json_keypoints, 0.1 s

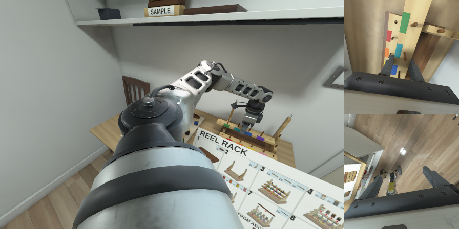R 386 -314 264, 0 0 -100, 0 -100 0, 110. L 509 457 121, 0 0 -100, 71 70 0, 39. Base. Head 80 37. Camera 55 86 560, 14 79 -60, 98 -17 0
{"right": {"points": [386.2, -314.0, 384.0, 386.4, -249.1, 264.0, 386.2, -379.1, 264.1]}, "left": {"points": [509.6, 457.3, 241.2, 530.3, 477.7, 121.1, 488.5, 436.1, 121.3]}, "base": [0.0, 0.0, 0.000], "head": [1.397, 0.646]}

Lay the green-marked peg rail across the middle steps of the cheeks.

{"right": {"points": [386.3, -314.2, 383.9, 386.4, -249.2, 263.9, 386.2, -379.2, 263.9]}, "left": {"points": [532.1, 444.2, 240.8, 539.8, 451.1, 120.8, 525.4, 436.8, 120.8]}, "head": [1.395, 0.646]}
